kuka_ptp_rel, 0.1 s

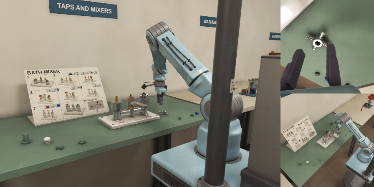R joints -8 48 -41 93 21 62 51, 590 -167 78, 0 0 -100, 91 -42 0, 40. Torso joints 531. Base. Camera -381 664 397, 80 -57 -21, -58 -82 1

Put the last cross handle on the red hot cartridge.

PTP_REL {A1 -0.08, A2 0.12, A3 -0.02, A4 -0.02, A5 0.15, A6 -0.25, A7 -0.08}
